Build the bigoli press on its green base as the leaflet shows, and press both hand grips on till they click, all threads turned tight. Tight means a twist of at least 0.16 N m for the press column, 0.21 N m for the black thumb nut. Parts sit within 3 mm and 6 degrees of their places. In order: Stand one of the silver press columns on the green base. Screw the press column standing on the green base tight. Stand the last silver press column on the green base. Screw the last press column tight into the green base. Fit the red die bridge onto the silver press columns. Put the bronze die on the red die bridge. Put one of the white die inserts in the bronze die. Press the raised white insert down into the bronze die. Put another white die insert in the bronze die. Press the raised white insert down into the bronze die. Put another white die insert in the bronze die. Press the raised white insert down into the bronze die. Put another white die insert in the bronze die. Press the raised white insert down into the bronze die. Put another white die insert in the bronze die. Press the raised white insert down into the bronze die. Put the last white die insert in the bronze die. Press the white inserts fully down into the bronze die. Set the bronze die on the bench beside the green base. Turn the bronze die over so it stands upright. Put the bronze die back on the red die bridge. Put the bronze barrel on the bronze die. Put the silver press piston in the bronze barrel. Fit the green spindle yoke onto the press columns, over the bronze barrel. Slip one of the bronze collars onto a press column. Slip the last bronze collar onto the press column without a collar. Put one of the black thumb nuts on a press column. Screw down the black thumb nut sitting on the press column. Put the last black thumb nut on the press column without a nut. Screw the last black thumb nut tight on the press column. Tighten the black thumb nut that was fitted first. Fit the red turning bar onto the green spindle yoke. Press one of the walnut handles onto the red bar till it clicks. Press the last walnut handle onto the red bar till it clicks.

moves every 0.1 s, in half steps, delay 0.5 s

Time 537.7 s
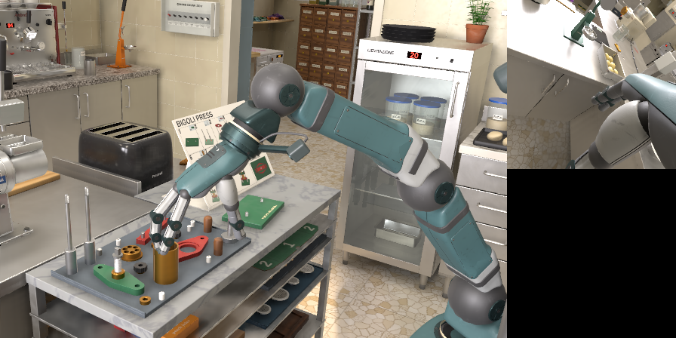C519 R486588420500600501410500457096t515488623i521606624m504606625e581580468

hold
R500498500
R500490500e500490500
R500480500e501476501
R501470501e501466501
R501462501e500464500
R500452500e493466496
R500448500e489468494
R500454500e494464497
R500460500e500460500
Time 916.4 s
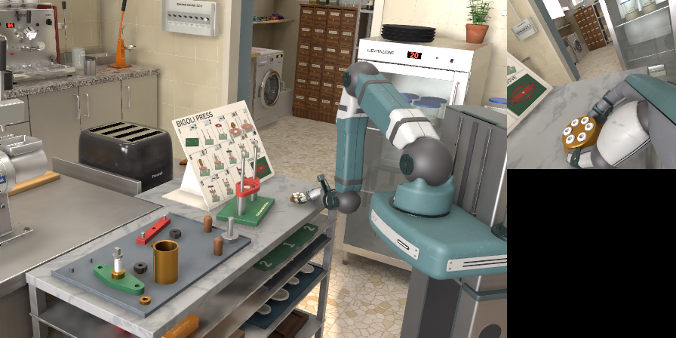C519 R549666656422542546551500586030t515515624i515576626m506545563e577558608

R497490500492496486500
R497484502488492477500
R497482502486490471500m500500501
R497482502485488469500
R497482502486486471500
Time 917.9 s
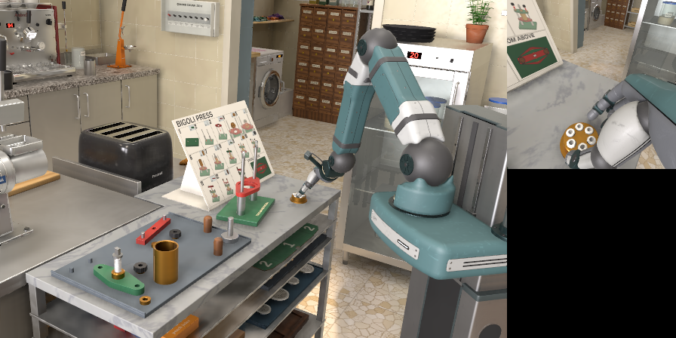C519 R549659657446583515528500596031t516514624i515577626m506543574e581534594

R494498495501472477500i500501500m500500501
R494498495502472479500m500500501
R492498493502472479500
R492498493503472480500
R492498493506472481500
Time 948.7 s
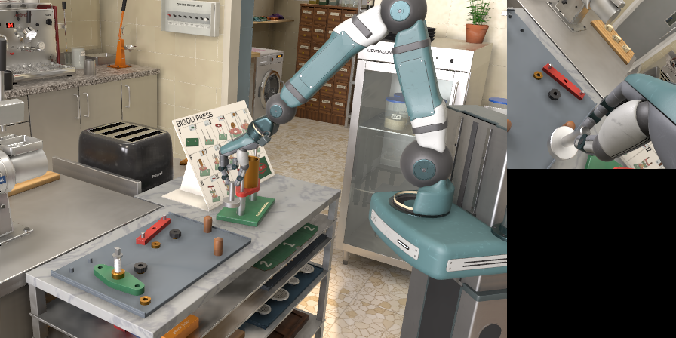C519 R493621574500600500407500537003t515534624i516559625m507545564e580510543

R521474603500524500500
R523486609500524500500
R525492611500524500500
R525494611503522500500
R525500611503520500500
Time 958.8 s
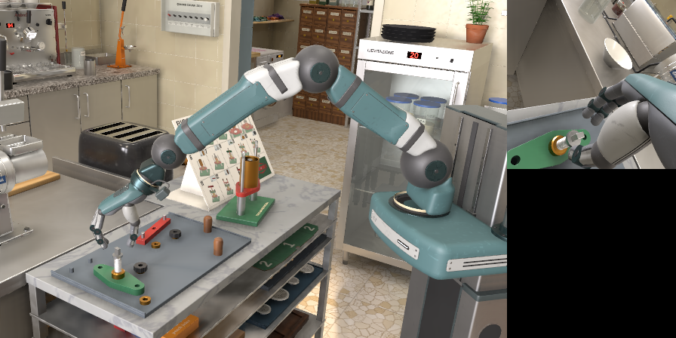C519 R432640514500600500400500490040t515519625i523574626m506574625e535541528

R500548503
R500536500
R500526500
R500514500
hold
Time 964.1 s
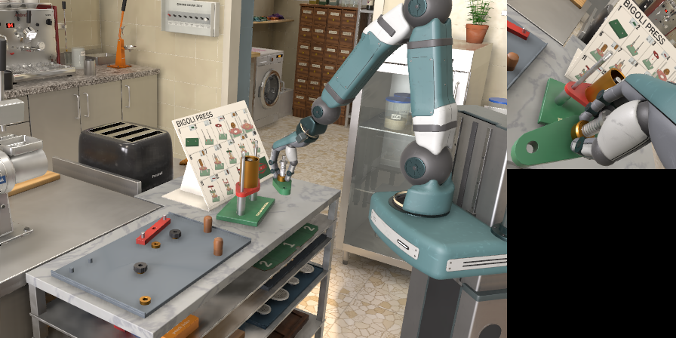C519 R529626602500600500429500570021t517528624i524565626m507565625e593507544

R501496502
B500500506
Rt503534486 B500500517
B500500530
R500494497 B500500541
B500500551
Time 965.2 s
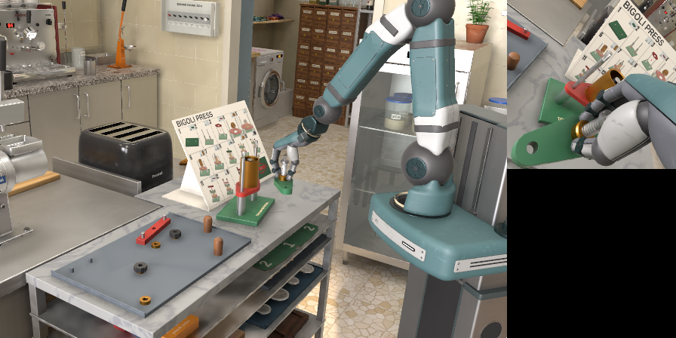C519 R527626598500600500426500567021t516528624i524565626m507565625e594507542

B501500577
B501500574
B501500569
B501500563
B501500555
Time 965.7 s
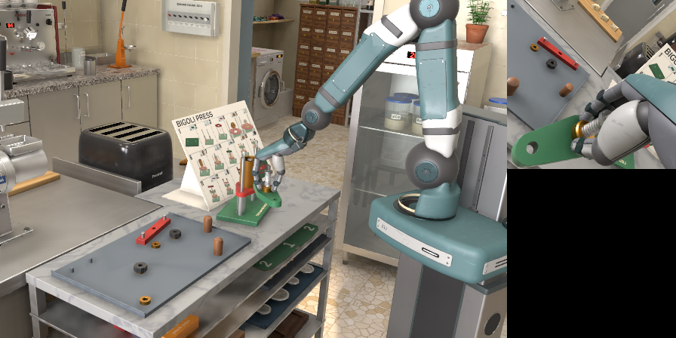C519 R515626573500600500411500546021t516528624i524565626m507565625e594507536

B501500546
B501499536
R502496500 B501499525
R500496502 B501499512
B505499499
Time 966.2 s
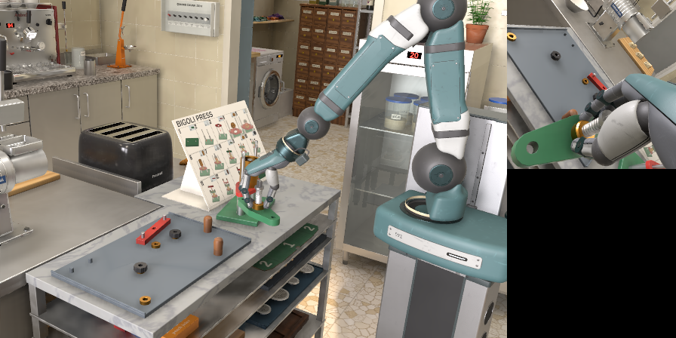C519 R510626544500600500402500521021t516528624i524565626m507565625e596507529

B515499483
B529499469
R498496496 B542498461
R498496498 B551498452
B557498445
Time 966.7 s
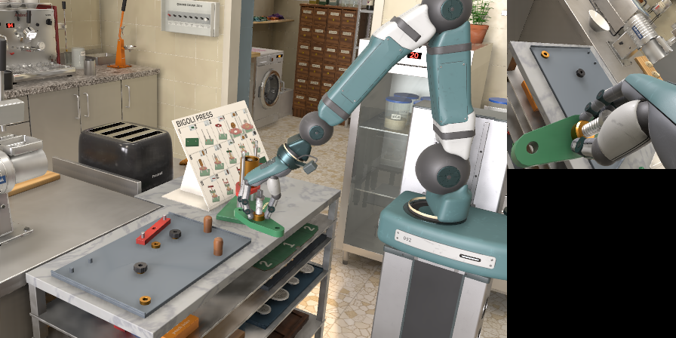C519 R510626531500600500400500509021t516528624i524565626m507565625e597507527

B559498441
Rt502534486 B557498440
B550498445
B541499455
B530500469
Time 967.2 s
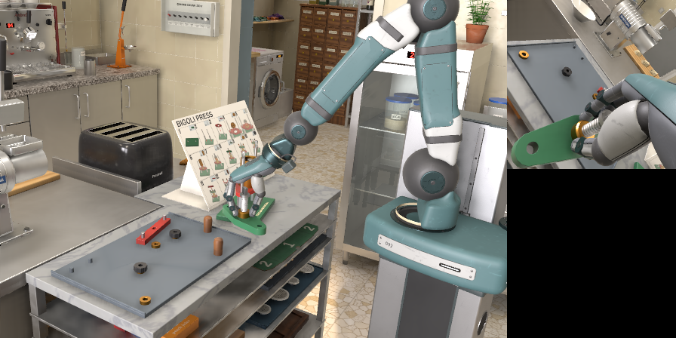C519 R500626533500600500403500524021t516528624i524565626m507565625e585507516

B516500484
R504494499
hold
hold
hold
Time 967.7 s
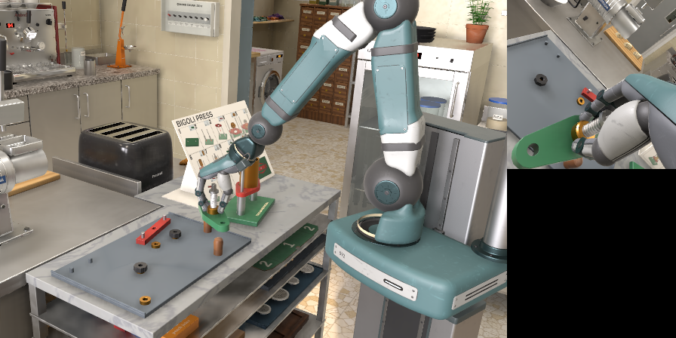C519 R482626537500600500410500544021t515528624i524565625m507565625e562507502

hold
hold
hold
hold
hold
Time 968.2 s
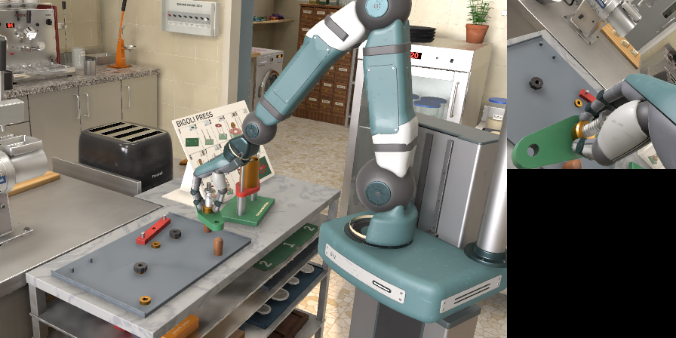C519 R480626537500600500411500547021t515528624i524564625m507565625e559507500

E491504
E468514
E439526
E418535
E418535
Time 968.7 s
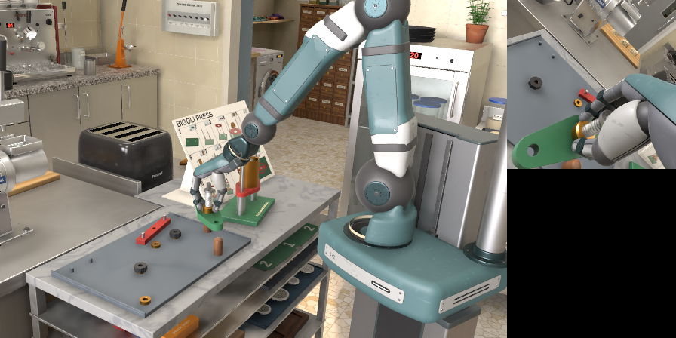C519 R480626538500600500412500547021t515528624i524564625m507565625e559507500

Rt504533486m498483491 E439526
hold
hold
hold
hold
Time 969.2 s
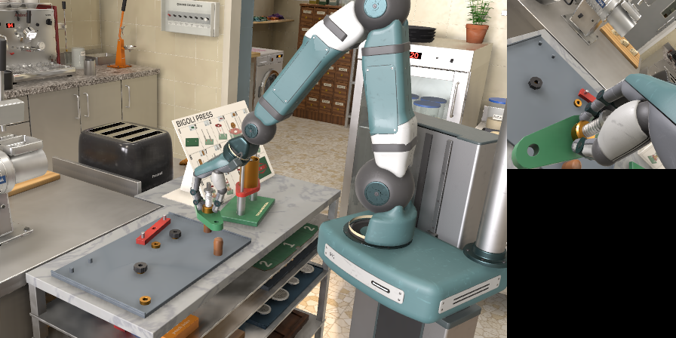C519 R480626538500600500412500547021t515528624i524564625m507565625e559507500

hold
hold
R500478500
R503460503
R507448520500506500500
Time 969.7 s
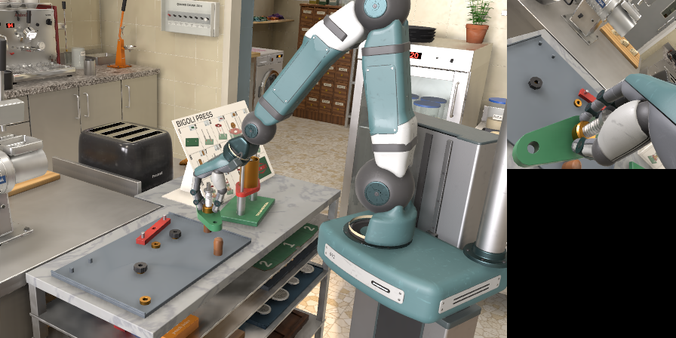C519 R480626538500600500412500547020t515528624i524564625m504564625e559507500

R512448540500512500500
R516456566500518500500
R523466586500522500500
R526472597500524500500
R528472601500524500500
R529474600503524500500
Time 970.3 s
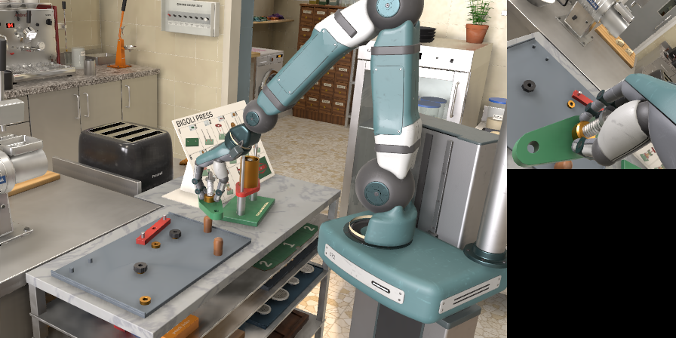C519 R481618541500600500413500550020t515528624i524564625m504564625e564506498

R529474600503522500500
R529472600502522499500
R529472600502520499500
R529472600503520500500
R529472600503518500500
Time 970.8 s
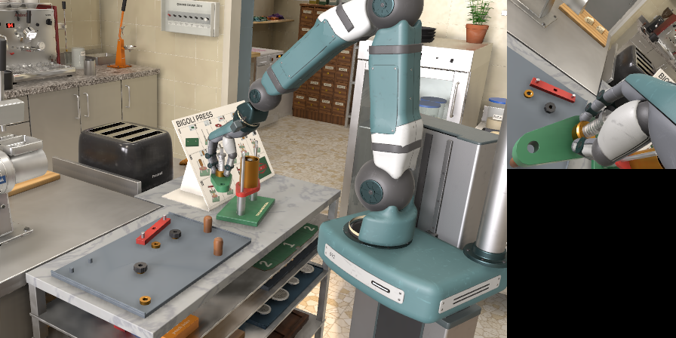C519 R487611564500600500426500567020t515528624i524564625m504564625e564507499

R529472600502518499500t502533486
R529474600500516500500
R529472600502516499500
R529472597503514500500
R528476592503514500500
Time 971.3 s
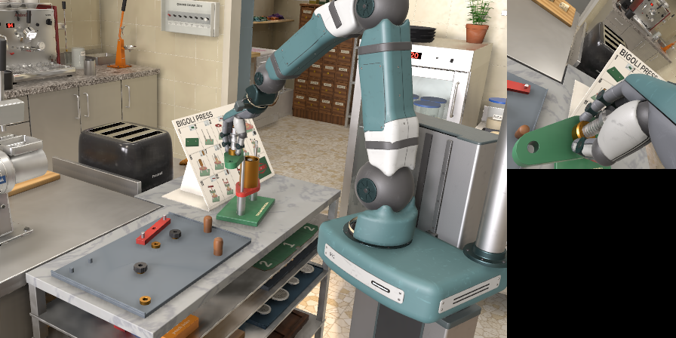C519 R493605590500600500440500580020t515528624i524564625m504564625e560508507

R526484584501512502500
R520506565502508499500
R513528542502504499500
R507534520
R504526505501502502500
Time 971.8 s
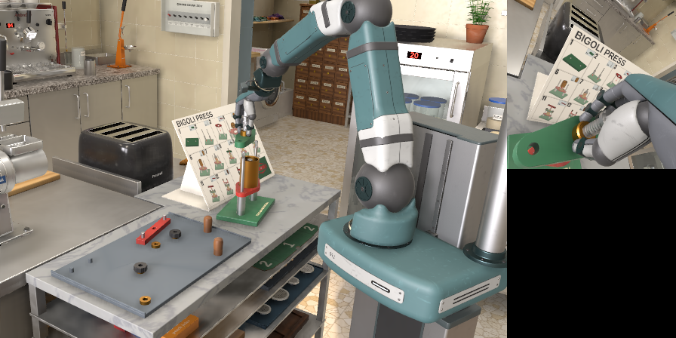C519 R500598616501600500452500588020t515529624i524564625m504564625e556511519

R503512500
R502500499
hold
hold
hold
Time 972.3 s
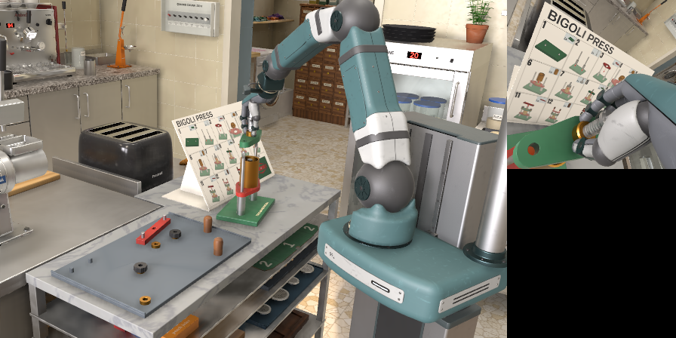C519 R504604629501600500457501590020t514529624i524564625m504564625e553516530

hold
R503494497
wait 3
R499500498
R497506497500502503500
R497508497500504503500
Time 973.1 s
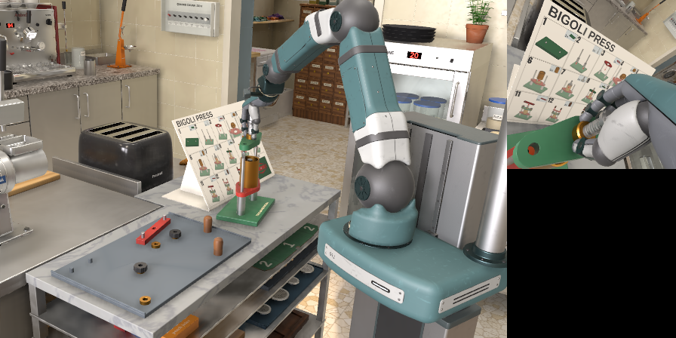C519 R504606629500600500458500591020t514529624i524564625m504564625e553516531

R500506497
R502506499
R502506499
R502502499i497481492m502483492
hold
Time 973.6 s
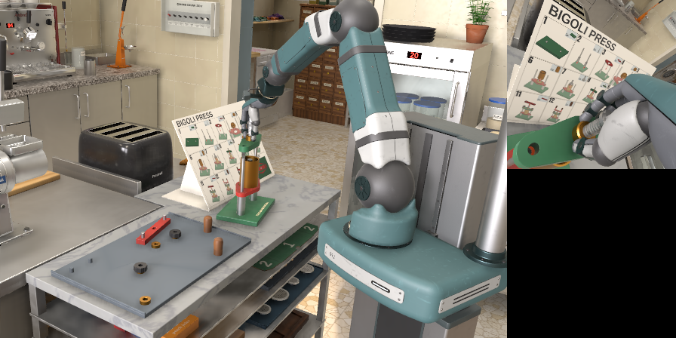C519 R503607629499600500459500591020t514529624i524564625m504564625e553517531

hold
R499494498m499484492
hold
hold
hold
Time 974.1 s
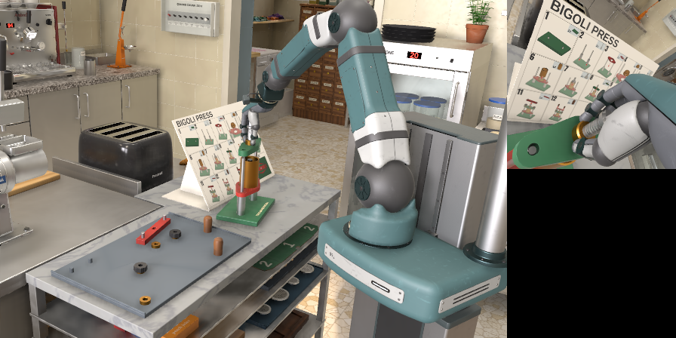C519 R504610629499600500459500591021t515528624i524564625m506564625e552517532

R497494497
hold
hold
R497506497
R499518498
R499526498
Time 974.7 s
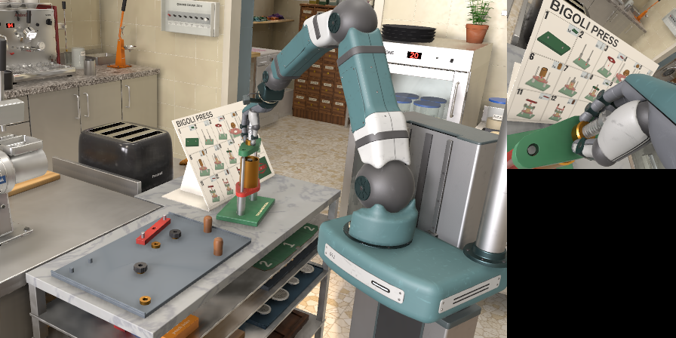C519 R504610629499600500459500591021t515528624i524564625m506564625e552517532

R497524497
R497518497
R499510498
R499504498
hold
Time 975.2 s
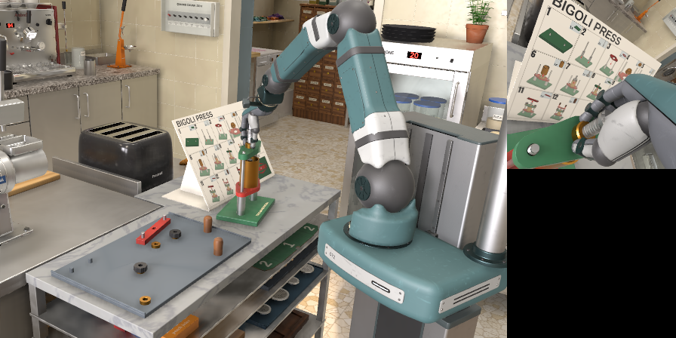C519 R504613629499600500459499591021t515528624i524564625m506564625e552518533

R497498497
hold
R500496500
hold
hold
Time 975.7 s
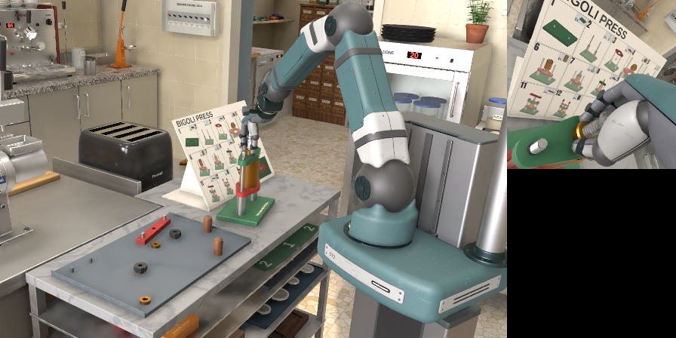C519 R504618629499600500459499591021t515528624i524564625m506564625e551519535

hold
R500496500
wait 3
Rt503532487i497482493m500485493
R499500498t501516495i498491497m500492497
Rt500499500i500501500m499500500
Rt500498500i500502500m500503500
Rt500496500i500504500m500505500
R502500499t500490500i500511500m501511500
Ri500511500m500510500
Rt500495500i500506500m500505500
hold
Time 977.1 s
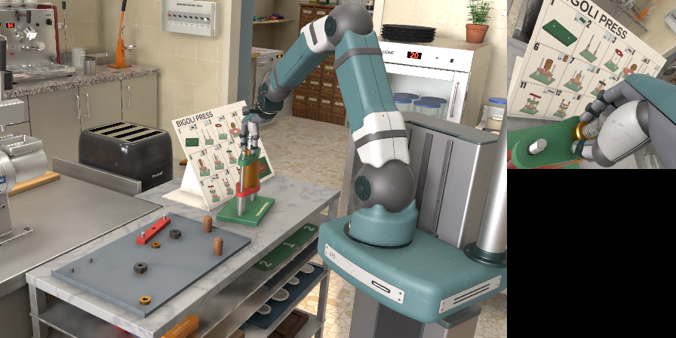C519 R504618629499600500459500591024t515526624i524565625m505565625e551519535

Rt500501500
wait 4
R501500502
hold
hold
R500498500
R499488498
R496474498
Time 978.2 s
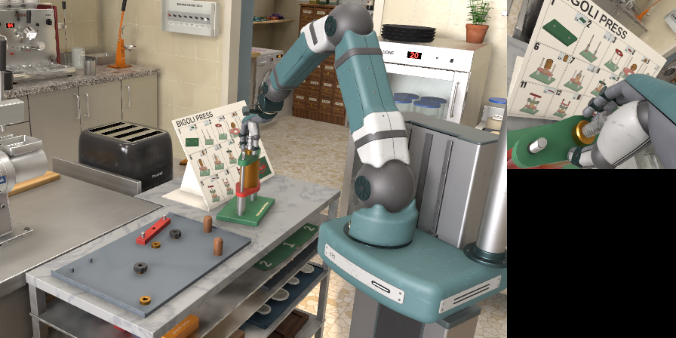C519 R504618629499600500459500591043t515518624i524575625m506575625e551519535

R497458497
R499450498
R500458500
R500470500
R500486500
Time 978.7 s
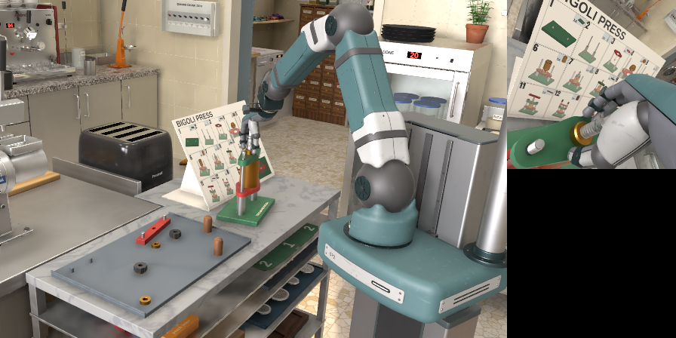C519 R504616629499600500459500591043t515518624i524575625m506575625e551519535

R500496500
hold
hold
Ri500501500m500499500
Rt500493501i498509502m500491496
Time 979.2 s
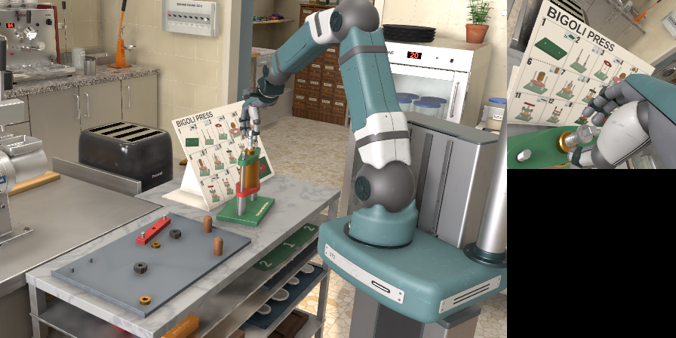C519 R503606629499600500459499591043t515518624i524575625m506575625e553517531

Rt500483501i495520501m499476480
Rt500475499i494525499m500470460
Rt501477498i494520497m500479461
Ri496511497m501490470
Rm501499488
Rm500500494
hold
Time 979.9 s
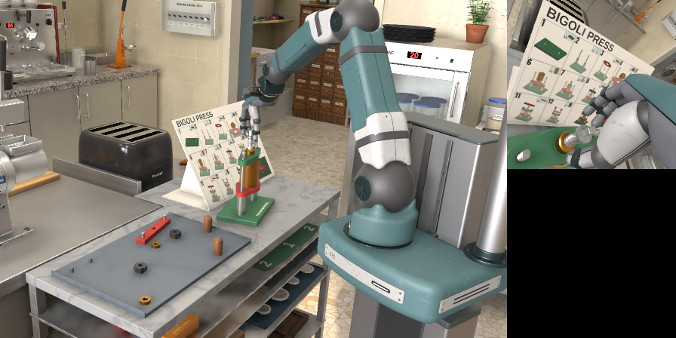C519 R503606629499600500459500591048t515511625i522585627m506564618e553516531

R499492498
R499476496
R495476486500498500500t500515501i500489501
R488494468500494500500t500516500
R478514448499492498500t500514498i500487500
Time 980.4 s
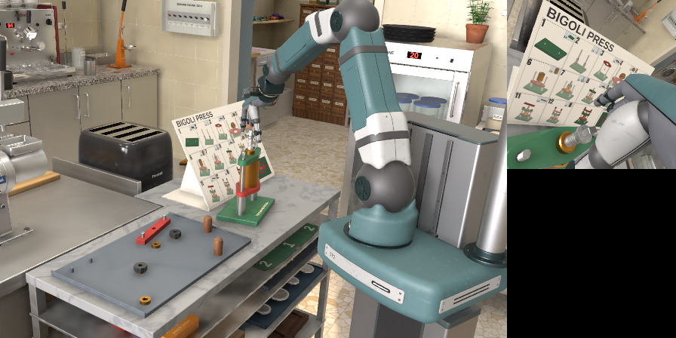C519 R503606629499600500459500591071t515488623i516606624m506543576e553516531

R471528427499488498500t499509492i499487489
R464536414500486500500t500511485i500486484
R462538408500484500500t501510485i501489484
R461540407500482500500t501511490i501490492
R461540407500482500500t500505496i500497498
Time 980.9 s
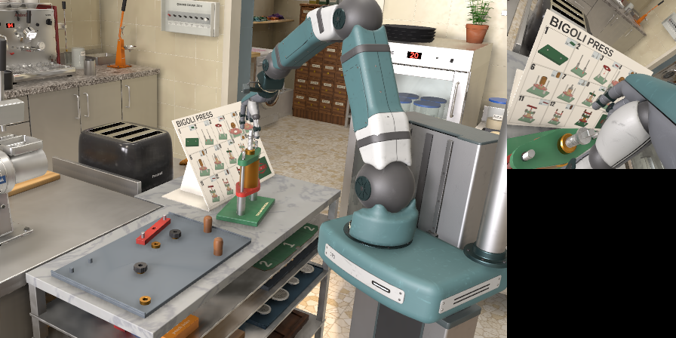C519 R502602625499600500457499590055t516500624i516596625m506543574e554515528

R461540407500482500500t500511496i501492497m501500498
R461540407497480500500t500502499i500497499m501500500
R459540405497480500500t501508498i502490497m500500498
R458540404500480500500t500497501i500499501m500500501
R459540405500478500500t501506498i501493498m500500498
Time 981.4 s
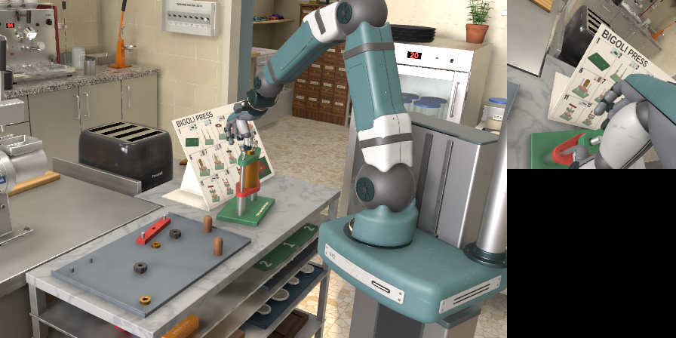C519 R493612603499600500445500584028t516516608i516576608m506543574e554512519

R459540405500478500500t500498501i499504502m500500501
R458540404498478501500
R458540404498476501500
R459538402500474500500
R459538402499474498500
